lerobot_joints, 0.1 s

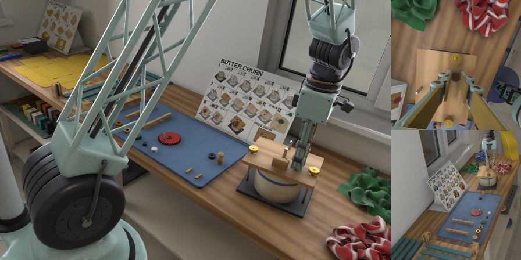R joints 16 29 120 0 32 65, 638 -177 169, 0 0 -100, -99 -16 0, 22. Torso joints 167. Base. Camera -148 -395 716, 67 53 -53, 65 -76 7
{"j1.pos": 16.2, "j2.pos": 28.5, "j3.pos": 119.9, "j4.pos": -0.1, "j5.pos": 31.8, "j6.pos": 64.6, "grip.pos": 12, "t1.pos": 166.8, "forward.pos": 0.0, "left.pos": 0.0, "turn_left.pos": 0.0}

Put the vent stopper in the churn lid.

{"j1.pos": 16.2, "j2.pos": 28.9, "j3.pos": 120.1, "j4.pos": -0.1, "j5.pos": 31.2, "j6.pos": 64.6, "grip.pos": 0, "t1.pos": 166.7, "forward.pos": 0.0, "left.pos": -0.1, "turn_left.pos": 0.0}
